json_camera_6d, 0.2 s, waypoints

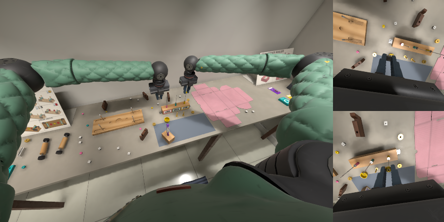R 145 -142 810, 0 65 76, 95 -23 20, 15. L -47 -88 718, -5 51 86, 95 -23 19, 13. Base. Head -17 49. Camera 696, 0 -65 -76
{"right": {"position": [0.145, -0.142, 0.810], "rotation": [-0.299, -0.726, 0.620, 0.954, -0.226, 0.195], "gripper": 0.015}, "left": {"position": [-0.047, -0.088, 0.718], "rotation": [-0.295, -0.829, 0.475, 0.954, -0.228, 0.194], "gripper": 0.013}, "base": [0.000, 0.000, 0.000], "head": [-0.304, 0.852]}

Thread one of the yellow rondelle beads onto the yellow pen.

{"right": {"position": [0.145, -0.139, 0.815], "rotation": [-0.299, -0.726, 0.619, 0.954, -0.226, 0.196], "gripper": 0.009}, "left": {"position": [-0.047, -0.088, 0.718], "rotation": [-0.295, -0.829, 0.475, 0.954, -0.228, 0.194], "gripper": 0.009}, "base": [0.000, 0.000, 0.000], "head": [-0.303, 0.852]}
